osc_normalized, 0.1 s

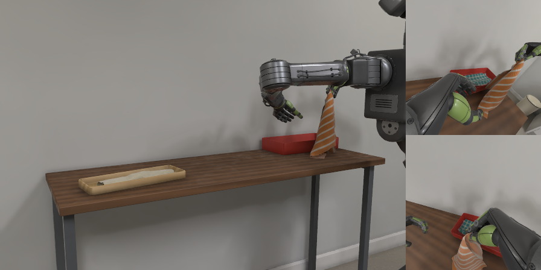R 463 -64 293, -7 66 -75, 100 9 -1, 0, tips 15 44 125, 27 49 125, 4 49 126, -13 47 122, -27 49 109. L 414 178 203, -17 -80 -57, -98 21 0, 45, tips 15 -17 124, 21 -77 126, 4 -77 125, -13 -77 122, -28 -79 110. Base. Camera -851 1285 376, 88 -45 -16, -46 -89 0

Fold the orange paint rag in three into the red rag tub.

[-0.025, -0.028, -0.004, -0.003, 0.003, 0.024, 1.00, 0.000, 0.000, 0.000, 0.000, 0.000, 0.000, 0.000, 0.000, 0.000, 0.000, 0.000, 0.000, 0.000, 0.000, 0.000, 0.000, 0.000, 0.000, 0.000, 0.000, 0.000, 0.06, 0.000, 0.000, 0.000, 0.000, 0.000, 0.000, 0.000, 0.000, 0.000, 0.000, 0.000, 0.000, 0.000, 0.000, 0.000, 0.000, 0.000, 0.000]
